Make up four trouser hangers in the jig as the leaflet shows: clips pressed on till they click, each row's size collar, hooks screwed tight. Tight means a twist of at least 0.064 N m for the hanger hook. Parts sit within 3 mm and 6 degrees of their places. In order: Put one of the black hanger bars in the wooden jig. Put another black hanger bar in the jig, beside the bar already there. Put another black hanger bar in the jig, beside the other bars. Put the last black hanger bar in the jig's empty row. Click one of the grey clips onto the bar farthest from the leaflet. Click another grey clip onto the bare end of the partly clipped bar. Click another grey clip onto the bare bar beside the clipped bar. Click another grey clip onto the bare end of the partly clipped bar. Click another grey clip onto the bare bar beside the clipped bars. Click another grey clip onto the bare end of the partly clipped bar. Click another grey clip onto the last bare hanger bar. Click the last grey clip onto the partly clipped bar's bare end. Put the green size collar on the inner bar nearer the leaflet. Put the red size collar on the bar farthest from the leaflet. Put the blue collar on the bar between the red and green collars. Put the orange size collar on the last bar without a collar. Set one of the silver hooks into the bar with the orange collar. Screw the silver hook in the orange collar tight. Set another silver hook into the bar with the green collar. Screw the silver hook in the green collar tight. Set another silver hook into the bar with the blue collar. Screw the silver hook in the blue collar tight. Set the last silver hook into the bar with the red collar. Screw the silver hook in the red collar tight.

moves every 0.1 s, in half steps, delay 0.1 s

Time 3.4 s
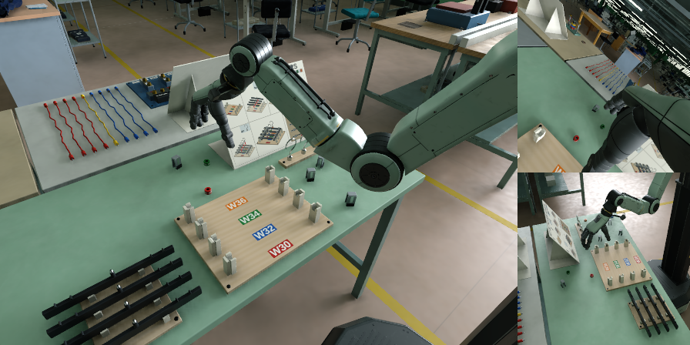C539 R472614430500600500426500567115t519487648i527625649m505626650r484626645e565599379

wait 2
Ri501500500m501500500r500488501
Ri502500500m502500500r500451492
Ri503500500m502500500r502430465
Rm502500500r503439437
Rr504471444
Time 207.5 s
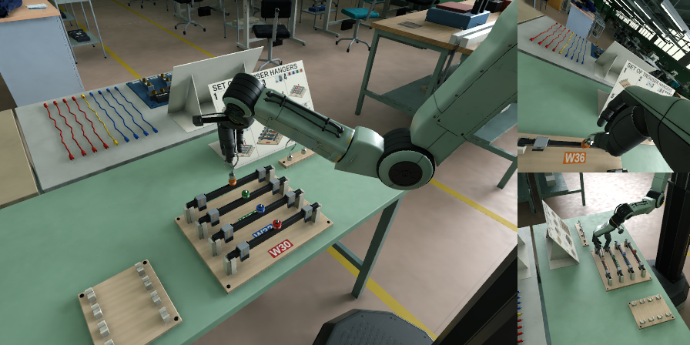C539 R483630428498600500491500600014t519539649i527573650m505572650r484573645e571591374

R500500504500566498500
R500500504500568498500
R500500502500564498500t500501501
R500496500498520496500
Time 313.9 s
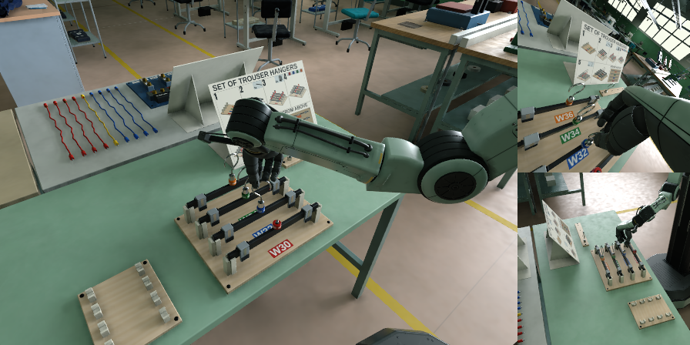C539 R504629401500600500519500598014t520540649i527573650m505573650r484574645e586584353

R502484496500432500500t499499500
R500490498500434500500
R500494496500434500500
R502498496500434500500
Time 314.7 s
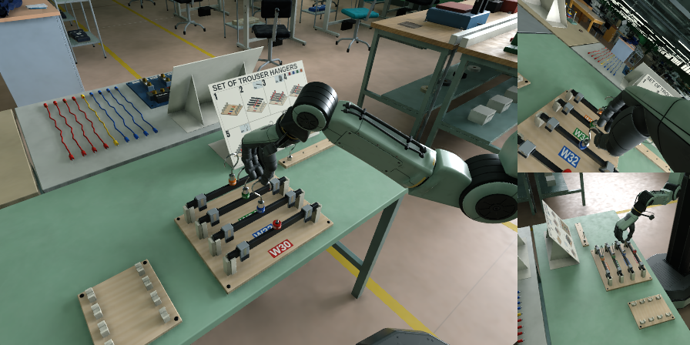C539 R505626399501600500430500571015t519539649i527573650m505573650r484574645e605593354

R504502498498434500500
R504500500498432500500
R504498500498434502500
R504500500498434500500
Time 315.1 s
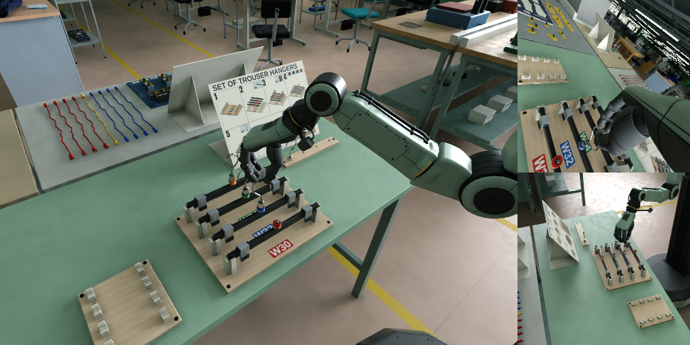C539 R505626399501600501404500527015t519539649i527573650m505573650r484574645e609594357

R504500500498434500500
R504500502498434500500
R504502502498434500500
R502500502498434500500
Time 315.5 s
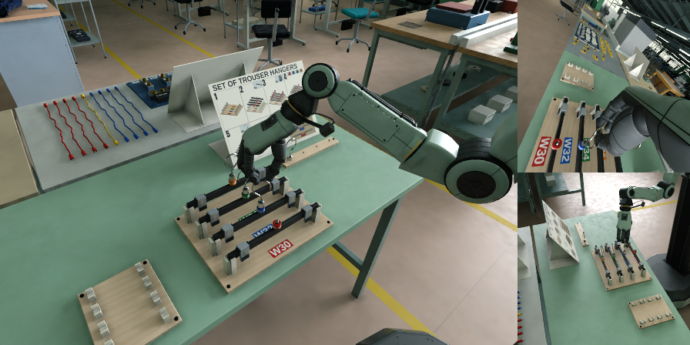C539 R506626399500600501403500477015t519539649i527573650m505573650r484574645e605591364

R504498502498432498500
R504498502498432498500
R502500502498434498500
R502504504498434498500
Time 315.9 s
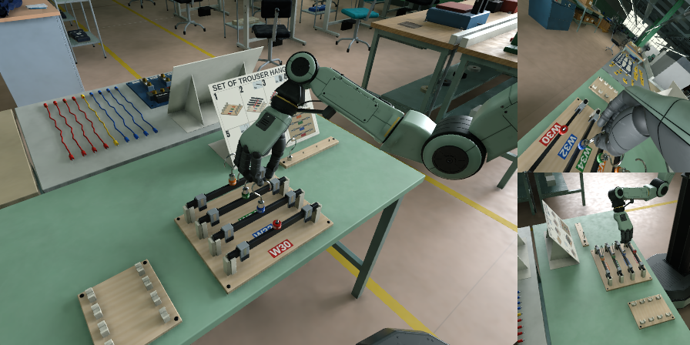C539 R507626399500600501427501432015t519539649i527573650m505573650r484574645e596585373

R502508504498434498500
R502514504498434498500
R502510502500454500500
R502502500500482500500
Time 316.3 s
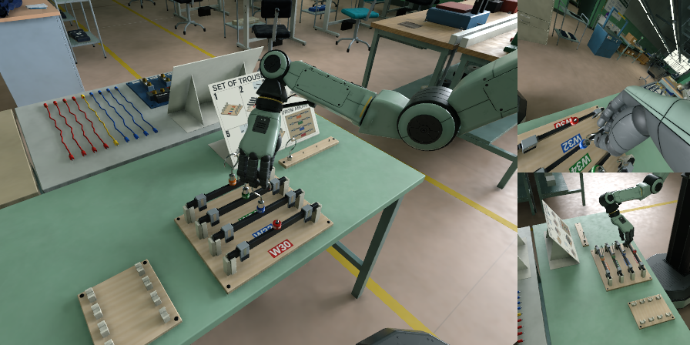C539 R507628400500600500468500405015t519539649i527573650m505573650r484574645e584574381

hold
hold
R498506500500530500500
R496512498500558500500
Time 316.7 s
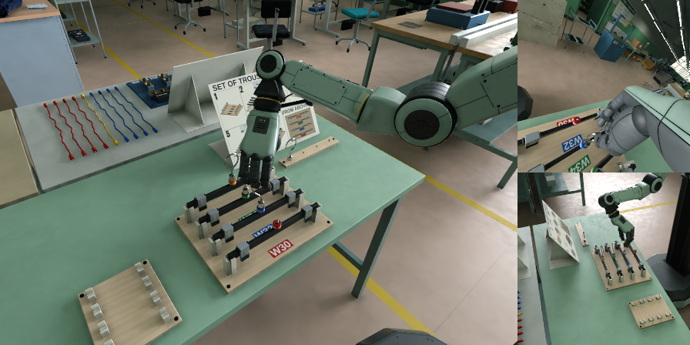C539 R507628400500600500469500405015t519539649i527573650m505573650r484574645e582572382

R500508496500566500500
R500502496500568500500
R498502496500568500500t501501500m500500499
R498502496500566502500
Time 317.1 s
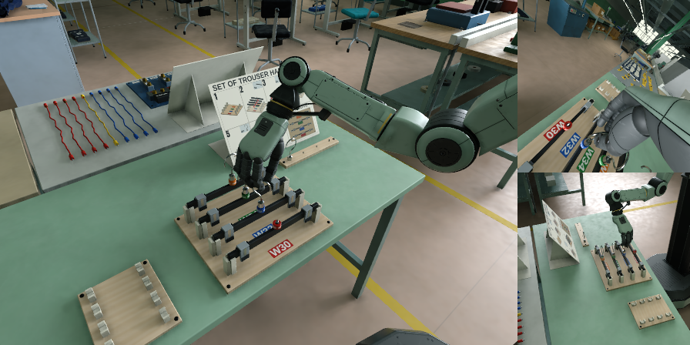C539 R507630399501600500426501432015t519539649i527573650m505573650r484574645e593582376

R496502498500566502500
R496500498500568500500
R496500498502568500500
R496500498502566500500
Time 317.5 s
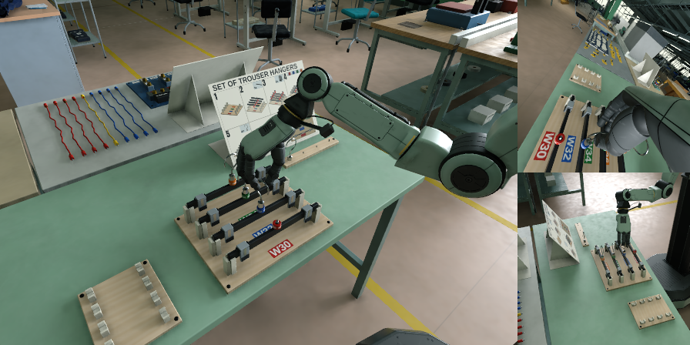C539 R506630399501600499403501477015t519539649i527573650m505573649r484574645e603590367

R496500498502564500500
R496500500502564502500
R496500500502564502500
R496500500500564500500t500501500
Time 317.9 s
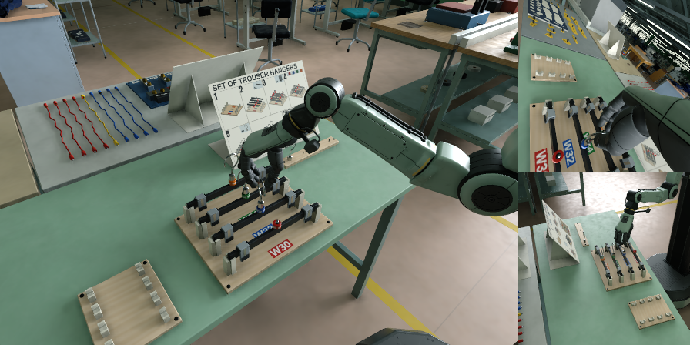C539 R505630399500600500404501527015t519539649i527573650m505573649r484574645e609594359

R496500502500564500500
R496502502502564500500m499499501
R496502502502564498500t501502500
R496500502502566498500
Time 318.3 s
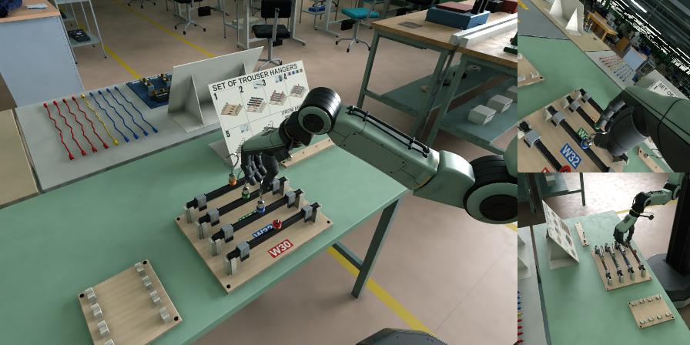C539 R505630399500600499428500569015t519539649i527573650m505573650r484574645e609594354

R498500504502566500500m500499500
R498500504500566500500
R498500504500568498500m501499499
R498500502500568498500t500500499
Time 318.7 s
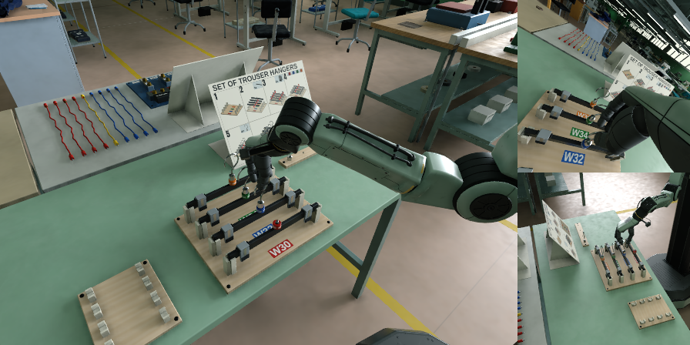C539 R504630400499600499470501596014t520540649i527573650m505573651r484574645e601591353

R498500502500566498500
R500500504500566498500
R500498504500568498500
R502498504500566498500
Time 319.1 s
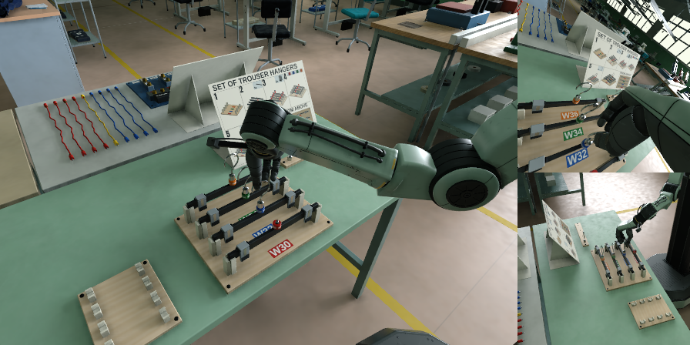C539 R504630401499600499521501598014t520540648i527573650m505572650r484574645e588585353

R500496502500526498500
R498494498500470498500
R502490494500440498500t500500501
R504484494500434500500m500501500
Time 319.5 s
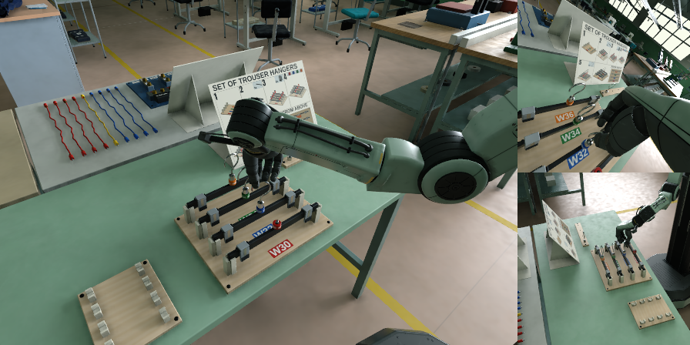C539 R504629401500600500525500597014t520540648i527573650m505572650r484574645e583582354

R502484496500434500500
R500488498500434500500
R500494498500434500500
R502498496500434502500
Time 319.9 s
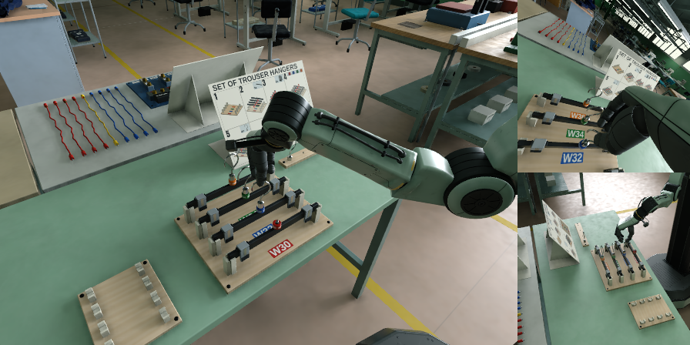C539 R504626400501600500474500597014t520540649i527573650m505573650r484574645e595589353

R502500496498434502500
R504500498498434502500
R504500498500434502500
R502500498500434500500
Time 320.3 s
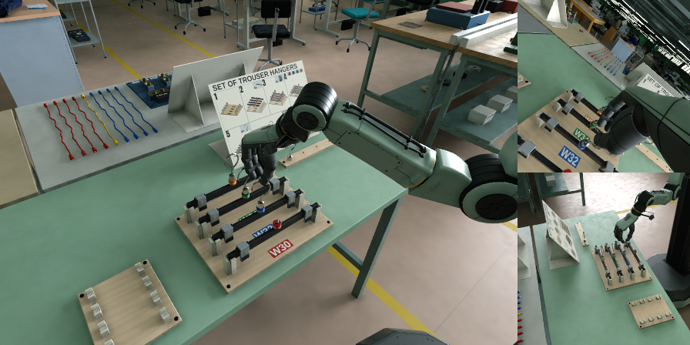C539 R505626399501600500430500571014t520540649i527573650m505573650r484574645e605593354

R502502498498434500500
R504502498498434502500
R506500500498434502500
R504500500498434500500
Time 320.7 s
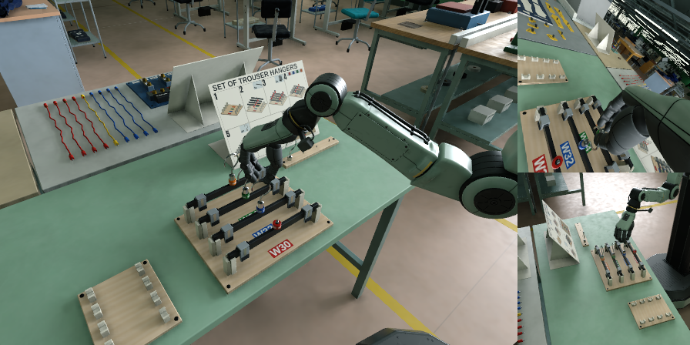C539 R505626399500600501402500521014t520540649i527573650m505573650r484574645e609594359

R504500500498434500500
R504502502498434500500
R504500502498434498500
R504500502498434498500
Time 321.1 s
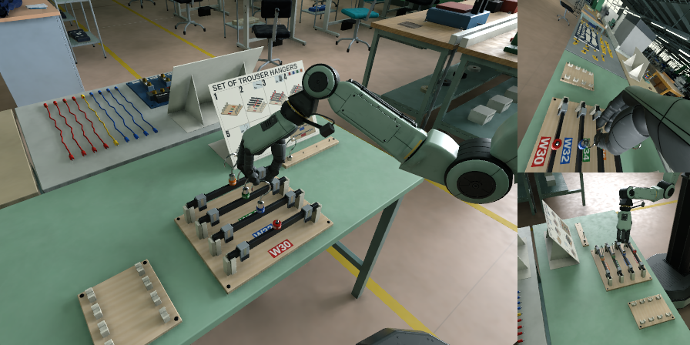C539 R506626399500600501403500476014t520540649i527573650m505573650r484574645e605591364

R504500502498434500500
R504500502498434500500
R502500502498434498500
R502502504498434498500
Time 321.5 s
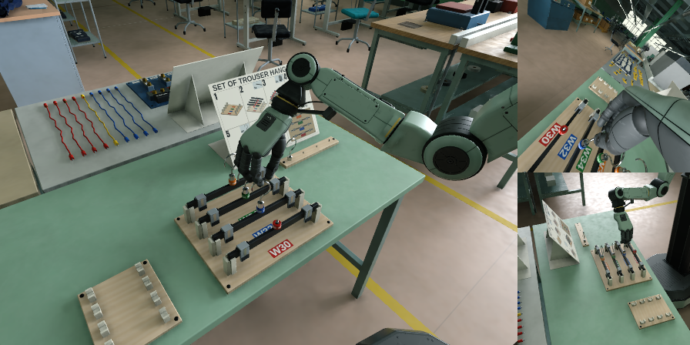C539 R507626399499600501427500432014t520540649i527573650m505573650r484574645e596585373

R502508504498434498500
R502514504500434498500
R502510502500454498500
R500502500500482498500
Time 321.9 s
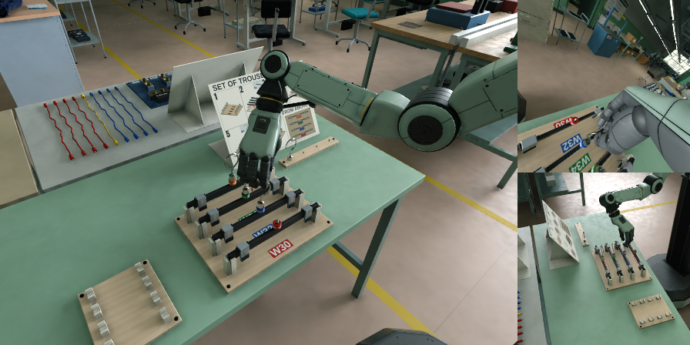C539 R507628400500600500468500405014t520540649i527573650m505573650r484574645e584574381

hold
hold
R500506498500530500500
R498512498500558500500
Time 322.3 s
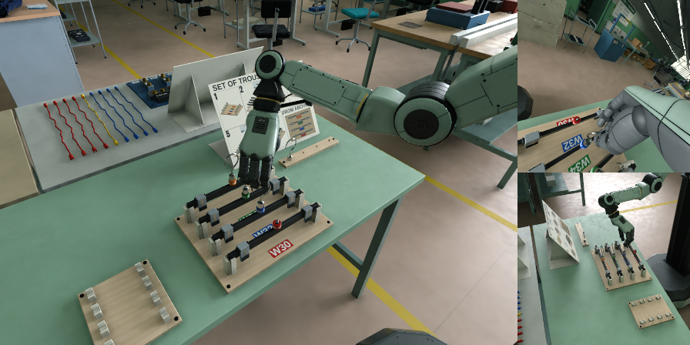C539 R507628400500600501469501405014t520540649i527573650m505573650r484574645e582572382

R500508496500566500500
R500502496500566502500
R498502496500568502500t500500499m500499500
R498502498500568500500
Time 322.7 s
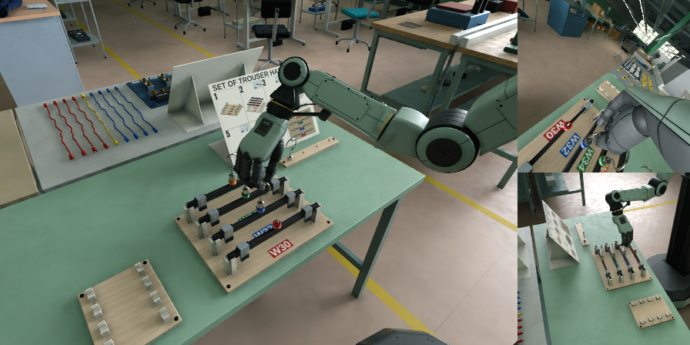C539 R507630399501600500422500437015t520539649i527573650m505574650r484574645e596585373

R496502498500566500500
R496500498502566502500
R498500498502566500500
R496500498500566500500t500501500
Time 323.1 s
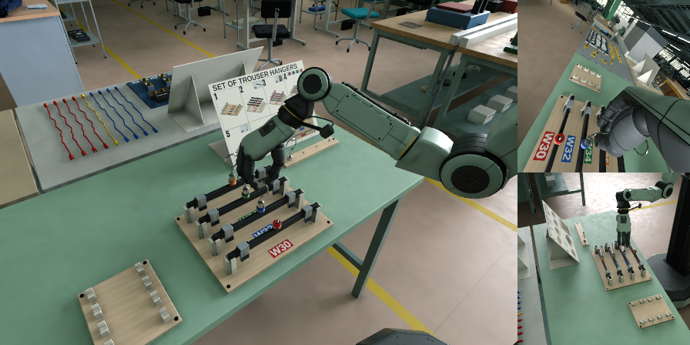C539 R506630399501600500403501477015t519539648i527573650m505573650r484574645e604590366

R496500500500566502500
R496500500502564500500
R496502500502562500500
R496502500502562500500m499499500
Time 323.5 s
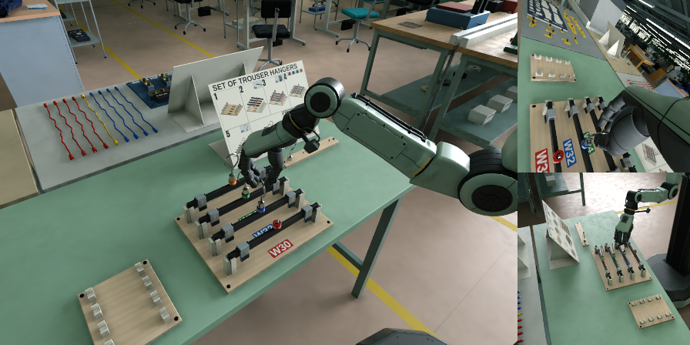C539 R505630399501600499404501527015t519539649i527573650m505573650r484574645e609594359

R496500502502564500500t500501500
R496500502502564500500
R498502502502564498500m500499499
R498500504500566498500
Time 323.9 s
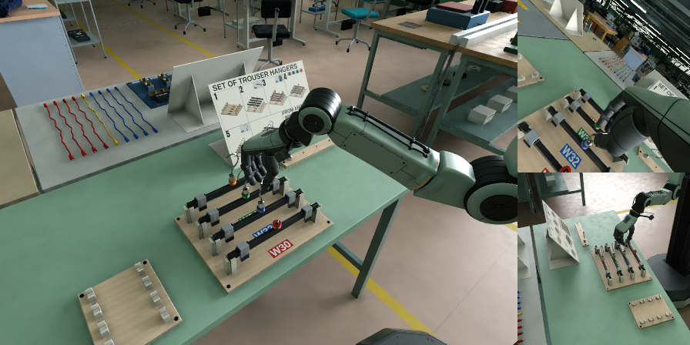C539 R505630399500600499428500569015t519539649i527573650m504573650r484574645e609594354

R496500504500566498500t500501500m501499499
R498500504502566498500
R498500504502566498500
R498500502500566498500
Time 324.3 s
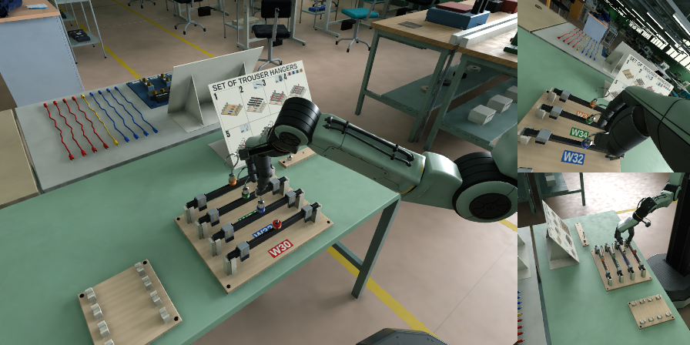C539 R504630400499600499471500596014t519539649i527573650m505572649r484574645e601591353

R500500502500566498500t500502500m500499500
R500500504500566498500
R500500504500566498500
R500498504500566498500
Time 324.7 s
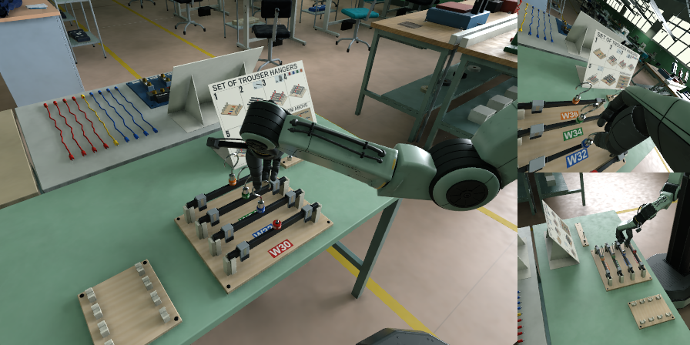C539 R504630401499600500521500598014t519540649i527573650m505572650r484574645e588585353

R500496500500526498500
R500494498498470498500
R502490496498440498500t500499500m499500500
R502484496500434500500m500501500
